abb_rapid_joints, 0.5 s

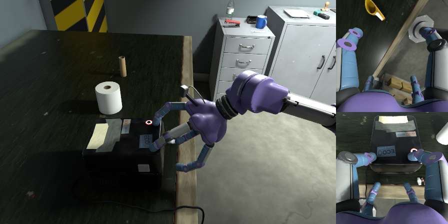R joints -3 37 115 59 -71 154, 626 -347 130, 70 20 -68, -27 -81 -52, 120, tips 0 -70 179, 71 0 179, 0 69 179, -70 0 179. L joints -1 137 118 -70 81 -93, 444 406 399, 0 0 -100, 0 -100 0, 195, tips 0 110 179, 110 0 179, 0 -110 179, -110 0 179. Camera 489 117 611, 23 -76 -61, -95 -31 2
T_ROB_R: MoveAbsJ [-2.6,37.2,115.0,59.0,-70.7,154.1], vmax, fine, tool0;
T_ROB_R: g_MoveTo 119.7;
T_ROB_R: Set_thumb [0.0,-70.0,178.7];
T_ROB_R: Set_index [70.8,-0.5,178.7];
T_ROB_R: Set_middle [0.3,69.4,178.7];
T_ROB_R: Set_ring [-69.5,-0.3,178.6];
T_ROB_L: MoveAbsJ [-1.4,137.2,117.7,-70.0,81.3,-93.4], vmax, fine, tool0;
T_ROB_L: g_MoveTo 195.4;
T_ROB_L: Set_thumb [0.0,109.8,178.8];
T_ROB_L: Set_index [109.9,0.0,178.8];
T_ROB_L: Set_middle [0.0,-109.9,178.8];
T_ROB_L: Set_ring [-109.9,0.0,178.8];

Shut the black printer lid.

T_ROB_R: MoveAbsJ [-3.4,36.5,114.3,58.5,-70.4,153.1], vmax, fine, tool0;
T_ROB_R: g_MoveTo 117.1;
T_ROB_R: Set_index [69.6,0.1,179.1];
T_ROB_R: Set_middle [0.3,66.4,178.7];
T_ROB_R: Set_ring [-66.6,-0.3,178.6];
T_ROB_L: MoveAbsJ [-1.5,137.3,117.7,-70.0,81.3,-93.5], vmax, fine, tool0;
